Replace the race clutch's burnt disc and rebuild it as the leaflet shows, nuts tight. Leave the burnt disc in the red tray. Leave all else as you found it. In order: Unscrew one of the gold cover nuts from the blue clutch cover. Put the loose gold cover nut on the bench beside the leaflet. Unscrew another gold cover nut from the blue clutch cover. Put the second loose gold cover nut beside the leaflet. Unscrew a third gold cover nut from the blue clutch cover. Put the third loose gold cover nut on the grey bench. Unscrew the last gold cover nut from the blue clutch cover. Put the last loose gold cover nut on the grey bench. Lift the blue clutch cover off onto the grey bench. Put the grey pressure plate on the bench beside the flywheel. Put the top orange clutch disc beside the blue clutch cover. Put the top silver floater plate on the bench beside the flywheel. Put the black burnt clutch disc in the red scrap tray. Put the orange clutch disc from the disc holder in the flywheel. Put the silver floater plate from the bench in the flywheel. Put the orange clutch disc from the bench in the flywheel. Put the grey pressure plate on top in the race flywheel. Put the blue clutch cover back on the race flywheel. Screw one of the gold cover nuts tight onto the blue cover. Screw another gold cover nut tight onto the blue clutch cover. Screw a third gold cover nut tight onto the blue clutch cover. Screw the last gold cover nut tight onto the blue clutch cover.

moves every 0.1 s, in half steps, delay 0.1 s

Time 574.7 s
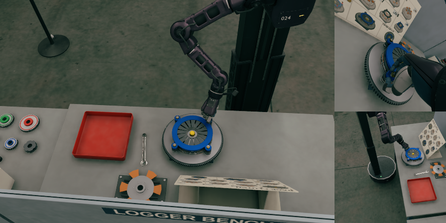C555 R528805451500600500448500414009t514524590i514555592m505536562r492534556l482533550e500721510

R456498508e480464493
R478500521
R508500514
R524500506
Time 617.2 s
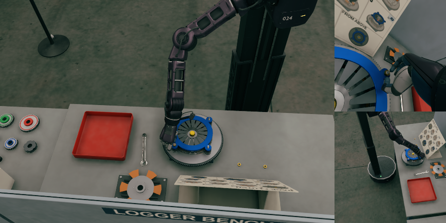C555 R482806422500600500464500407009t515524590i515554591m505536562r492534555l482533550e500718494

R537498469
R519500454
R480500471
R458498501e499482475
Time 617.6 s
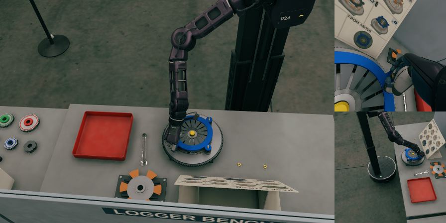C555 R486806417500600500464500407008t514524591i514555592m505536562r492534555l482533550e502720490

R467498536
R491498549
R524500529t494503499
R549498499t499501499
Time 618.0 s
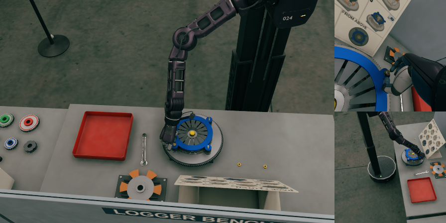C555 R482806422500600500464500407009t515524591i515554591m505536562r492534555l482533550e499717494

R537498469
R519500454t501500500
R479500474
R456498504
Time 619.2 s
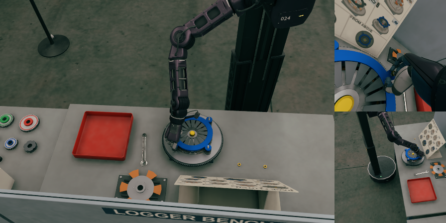C555 R488805421500600500464500407009t514525591i514555592m505536562r492534555l482533550e500719495

Ri500499500
R496500489i500501501
R490500468
R476498466i500501500
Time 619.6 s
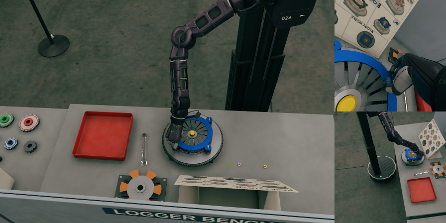C555 R488806420500600500464500407008t514525591i515554592m505536562r492534555l482533550e501720492

R461498487
R461498521
R479498546
R506500543
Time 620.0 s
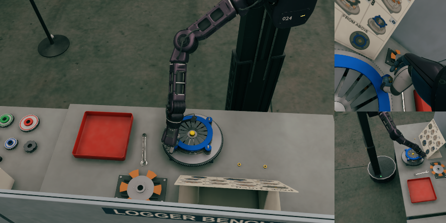C555 R482805418500600500464500407011t520522592i515555592m505536562r492534555l482533550e501718491

R540500515t497502499
R545498483
R529498459i500498500
R498500462i501495499
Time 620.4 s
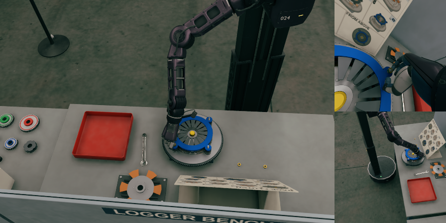C555 R486805420500600500464500407010t514525590i514557592m505536562r492534555l482533550e501720493

R463498486t500499500
R458498520i500499500
R477498545
R508498542t495503499
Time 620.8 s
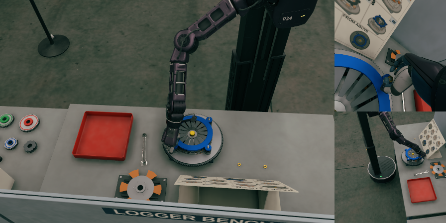C555 R483805417500600500464500407011t519521591i515554592m505536562r492534555l482533550e502719490

R542500516e495502526
R547498482
R528500457
R498500462i501495498
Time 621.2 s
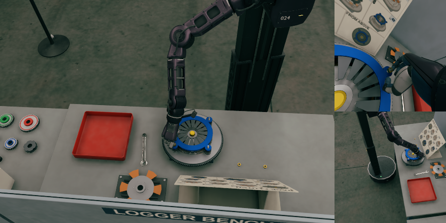C555 R485805421500600500464500407011t514524590i514559593m505536562r492534555l482533550e500718494

R465498486
R460498519
R479498545
R509498541t495505499
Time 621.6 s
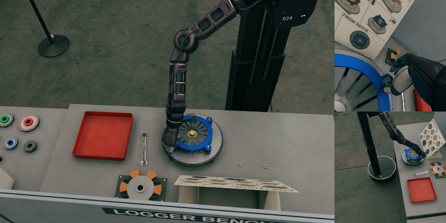C555 R483805417500600500464500407012t519520591i515554591m505536562r492534555l482533550e502718489

R542498514i500501500
R546496480t500501500
R528500457i500498500
R496500463t500499500i501495499
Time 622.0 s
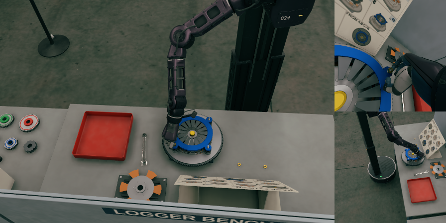C555 R485805421500600500464500407010t514525590i514559593m505536562r492534555l482533550e500719494

R463498486
R458498520
R479498546
R509498541t496504499
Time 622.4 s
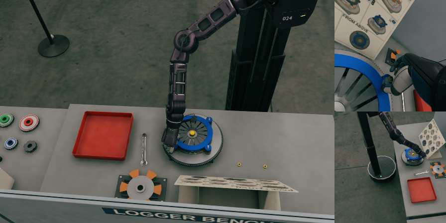C555 R483805417500600500464500407012t518521591i515554592m505536562r492534555l482533550e502719489

R544500513
R546496480
R528498457i500498499
R493500464
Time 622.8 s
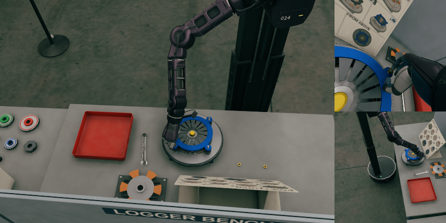C555 R486805421500600500464500407010t514524590i514558593m505536562r492534555l482533550e500719495

R461498487
R458498520
R479498546
R511498541t495504499
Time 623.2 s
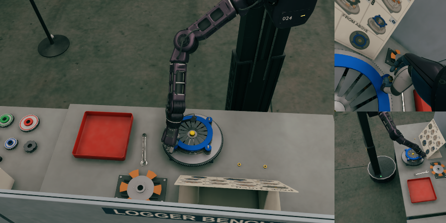C555 R482805419500600500464500407011t516522591i515555592m505536562r492534555l482533550e501718491

R544500515
R546496480
R527498458t501500500
R493500464i501495499
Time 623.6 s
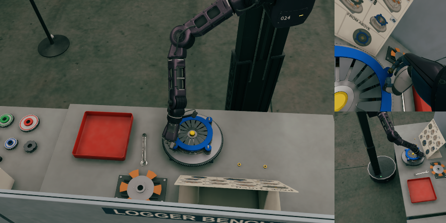C555 R487805420500600500464500407009t514525591i514557592m505536562r492534555l482533550e501720493

R461498487i500499500
R460500519
R479498545t498501500
R511498541t494504499e482486537
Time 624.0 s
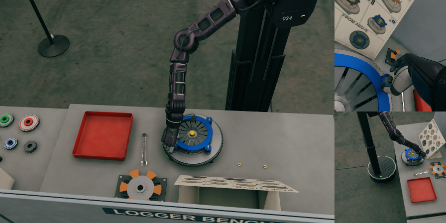C555 R483805417500600500464500407012t519521592i515554592m505536562r492534555l482533550e502719490

R544498513t498501499
R546496480
R527500458
R493498464t501500500i501496498
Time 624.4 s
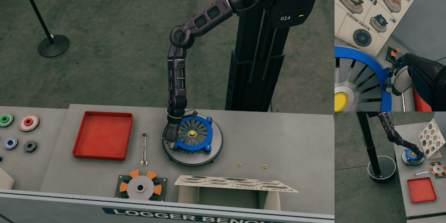C555 R487805420500600500464500407009t514524590i514556592m505536562r492534555l482533550e501720493

R461498487i500499499
R462498512
R491498523
R512498515t495504499
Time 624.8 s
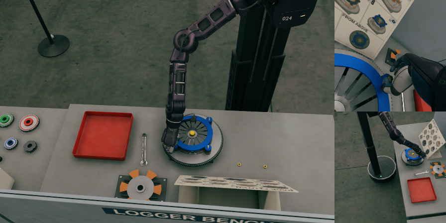C555 R483805417500600500464500407012t519521591i515555591m505536562r492534555l482533550e502719489

R517500506t497503499
Rt499501500
R506496500
Rt501499500
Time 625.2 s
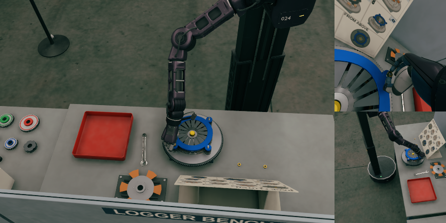C555 R484805419500600500464500407008t514525590i515555591m505536562r492534555l482533550e501719492

hold
hold
Rt500504500i500496500
hold
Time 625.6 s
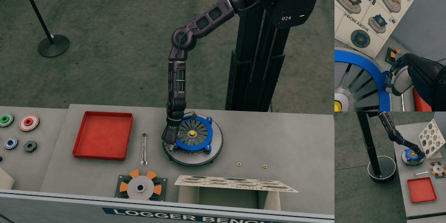C555 R484805419500600500464500407009t514524590i515555591m505536562r492534555l482533550e501718492

Rt500504500i500496500
Rt500498500i500495500
hold
Ri500499500
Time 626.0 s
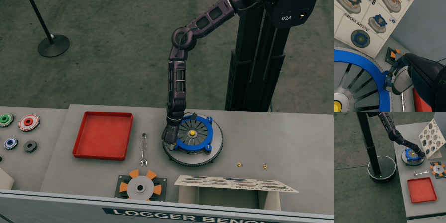C555 R484805419500600500464500407004t514527591i515551592m505536562r492534555l482533550e501718492

Rt501503498i501498498m500500499r500500499l500500499
Rt501508497i501495497m500500497r500500498l501500498
Rt501510496i501493496
Rm500500497r500500497l501500498
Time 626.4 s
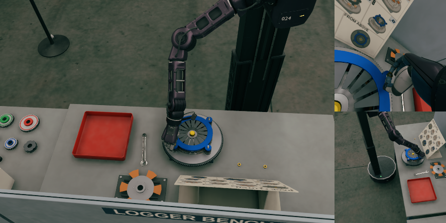C555 R484805419500600500464500407003t515527590i516548591m505536560r492534554l482533549e501718492

Rt501508497i502492496m500500497l501500498
Rr500500498
Rm500500497r500500498l500500498
Rt501508497r500500498l500500498
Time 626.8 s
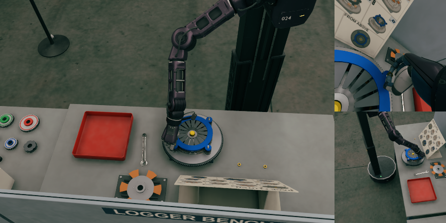C555 R484805419500600500464500407002t515528590i517548591m505536557r492533552l483533547e501718492

hold
Ri500492496m500500498r500500498l500500498
hold
R504496500
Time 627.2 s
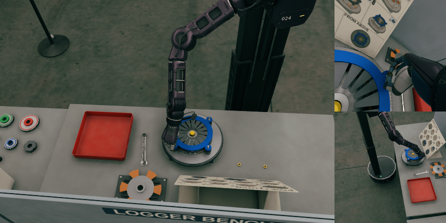C555 R484805419500600500464500407002t514528590i517548591m505536555r492533550l482533545e501718492

Rm500501499r500501499l500501499
R503494501
R503494501
R503492501
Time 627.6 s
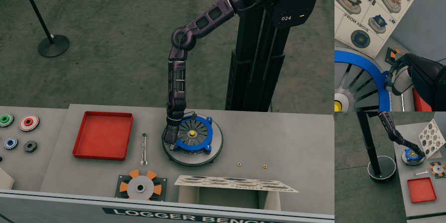C555 R484805419500600500464500407002t515528590i515548591m505537553r492534548l482534543e500718492

R503492501m500501499r499501499l500501499
R503492501
R503490501
R503486503
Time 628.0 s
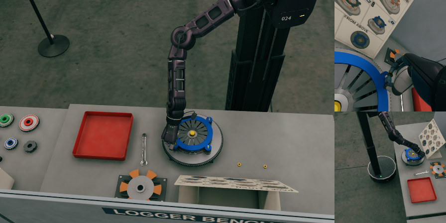C555 R484803419500600500464500407003t515528590i515548591m505538552r491535547l482535543e500717492

R503478503
R505476502
R503480501
R504490500
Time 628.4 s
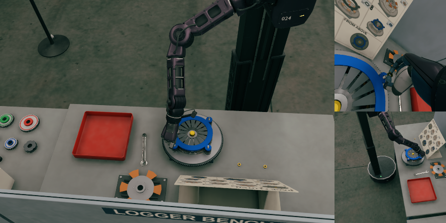C555 R484800419500600500464500407003t515528590i515548591m505538552r491535547l482535542e498714493

hold
hold
hold
R503488503
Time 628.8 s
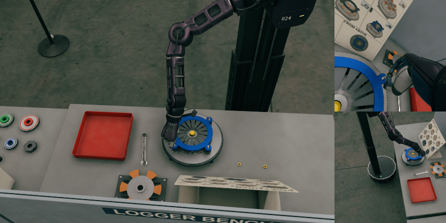C555 R484799419500600500464500407003t515528590i515548591m505538552r491535547l482535542e498714493

R510480505
R544484513
R581496521500502500500
R604502525500504500500
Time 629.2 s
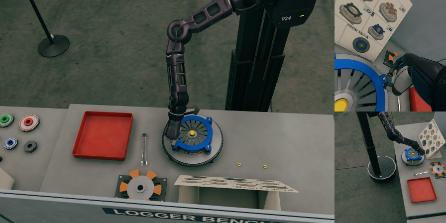C555 R489797420500600500464500407003t515528590i515548591m505538552r491535547l482535542e497712495

R610502524500506500500
R610502524
R607504523500504500500e516536515
R608504525500504500500
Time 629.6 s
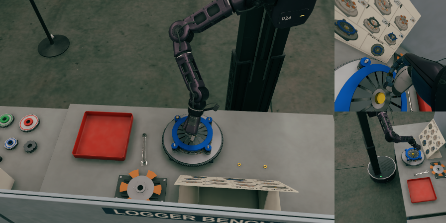C555 R512797426500600500461500408003t515528590i516548591m505538552r491535547l482535542e499719501

R607504523500504500500
R608504525500504500500
R607504523500504500500
R607508521500504500500
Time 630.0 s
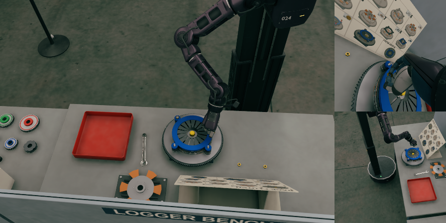C555 R532798430500600500458500409003t515528590i515548591m505538552r491535547l482535542e505730504

R607514517502504499500e555562498
R607526511e565564492
R608538503e577566490
R609550499e586566489
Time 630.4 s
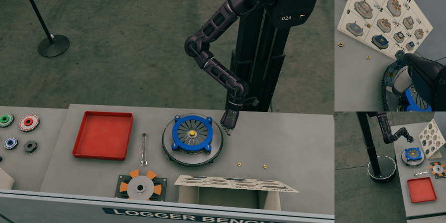C555 R549801432500600500456500410003t515528590i516548591m505538552r491535547l482535542e514739503

R610554496e590560485
R609558495e594552483
R607558493e596544482
R603560495e594536483
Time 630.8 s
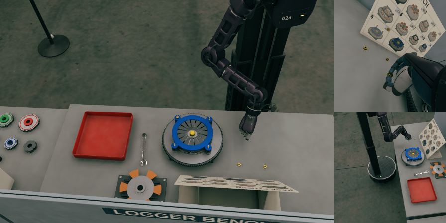C555 R572813431500600501456501410003t515528590i516548591m505538552r491535547l482535542e536753499

R592562495e590528483
R565566497e572518485
R536566499e551510487
R513550501
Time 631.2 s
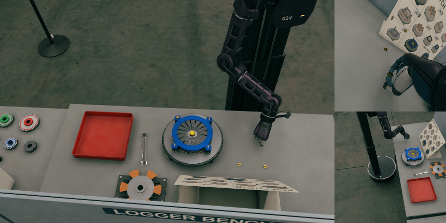C555 R586826430500600501456501410003t515528590i516548591m505538552r491535547l482535542e551757496

R504528500
R500510500
hold
hold
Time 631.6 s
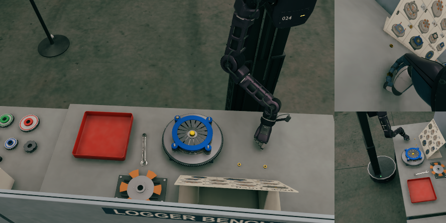C555 R586830430500600501456500410003t515528590i516548591m505538552r491535547l482535542e553757496

R503500501
hold
Rt501505498i501496498r500501500
Rt500501500i500499500r500500499
Rt500498500i500502500r500499500
Rt500496500i500504500r500499500
Rt499493500i499508499m500499502r500500501l500500501
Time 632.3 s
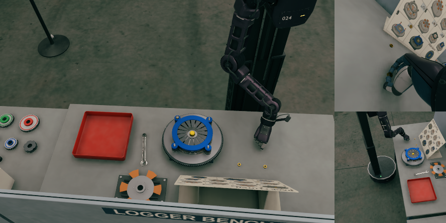C555 R586830430500600501456500410005t515526591i515550591m505538552r491535547l482535542e553757496

Rt499493500i498508500m500499506r500501504l500499502
Rt500497500i499505500m500498506r500499504l501498505
Rm500499506r500499503l500499503
Rt500501500m500500505r500499505
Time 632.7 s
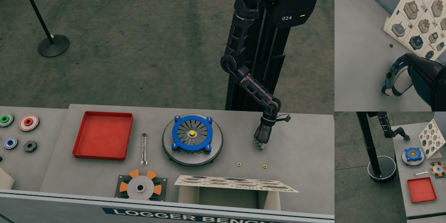C555 R586830430500600501456500410015t514520590i514557591m505537557r491535550l482534545e553757496

Rl500500501
hold
Rl501500501
Rr500500501l500500501
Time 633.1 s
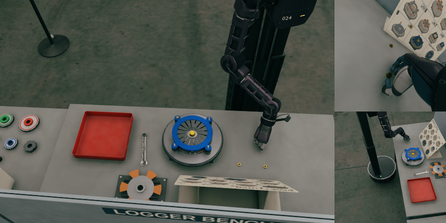C555 R586830430500600501456500410014t514521590i514558591m505537562r492534555l482533547e553757496

R502496499l500500501
R502490499l500500501
R501482502l500500501
R501470502l500500501
R503454501
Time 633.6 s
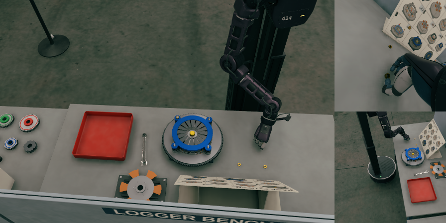C555 R586827430500600501456501410014t514521590i514558591m505537562r492534556l482533549e551757496

R502454499l501500501
hold
R503492501
hold
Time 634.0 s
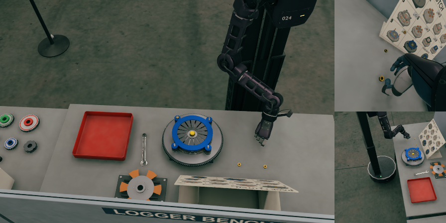C555 R586821430500600500456500410014t514521590i514558591m505537562r492534556l482533549e549757497

hold
R496470500t500503500i500499500
R485442501t501506498i501494498m500500499r500500499
R458432503t500503500i500497500m500500501r500501500e469496536
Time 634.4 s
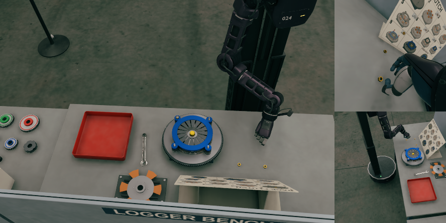C555 R586817430500600500456500410012t514522590i514557591m505537562r492534556l482533549e549757497

R431442505t501508497i501493497m500500499r500500499e460494547
R409452507t500499501i500501501m500500501r500500501
R400458506498500501500t500504499i501495499m500500499r500500499
R397460505t499496502i499503502m500500501r500500501
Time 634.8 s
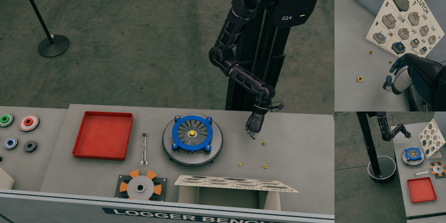C555 R569805432500600500457500410005t515527589i515552590m505537562r492534556l482533550e536753505

R395460506r500500499
R398462507t500497501r500500501e413448518
R399468511r500500499e415442520
R400478519501504502500r500500501e424440525
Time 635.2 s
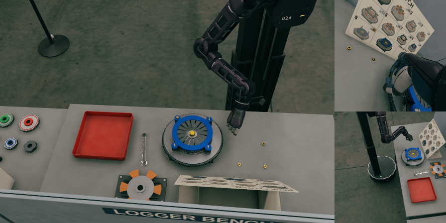C555 R551799433500600500457500410009t514524590i515554591m505537562r492534556l482533550e524747509

R401490527501506502500r500500499
R402498535500506500500r500500501
R401502538500506500500r500500499
R402502540500508500500r500500501
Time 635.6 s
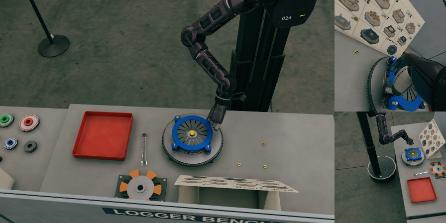C555 R529797439500600500453500412009t515524590i515555591m505537563r492534556l482533550e508732517

R404504539501508502500r500500499
R404504539501508502500r500501500e462440530
R404504539501508502500r500500499
R403504537500508500500r500500501
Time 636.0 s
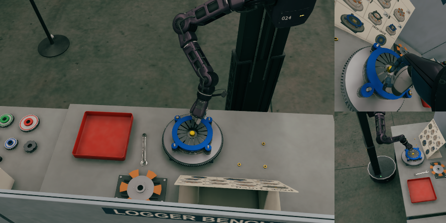C555 R510798447500600500449500414009t515524590i515555591m505537563r492534555l482533550e501721523

R401504538500506500500r500499500
R402504540500506500500
R409502537501506502500
R441500525501506502500
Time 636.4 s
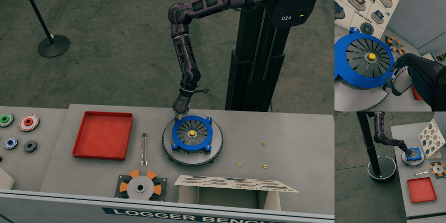C555 R491799455501600500445501416009t515524590i515555591m505537563r492533555l482533550e497713527

R476500509r500501500
hold
hold
hold
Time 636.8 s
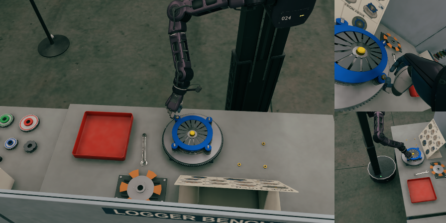C555 R488799456500600500444500417009t515524590i515555591m505537563r492534555l482533550e497712528

hold
R502516499
R504532499
R504536499e512528491
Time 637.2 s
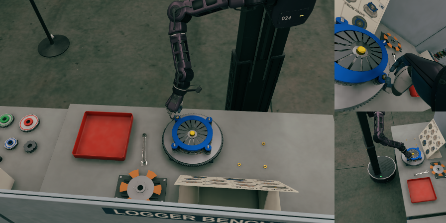C555 R488801456500600500444500417009t515524590i515555591m505537563r492534555l482533550e497713527

R503526501e508518493
R498514516e505506507
R497506527e505502519
R516500513e505504513
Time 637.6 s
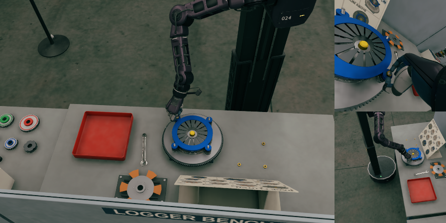C555 R487806458500600500444500417009t515524590i514556592m505537563r492534556l482533550e500717528

R535500486i500499500e505512496
R525500460e500514472
R505502451i501495499e493504460
R472500477i501496500
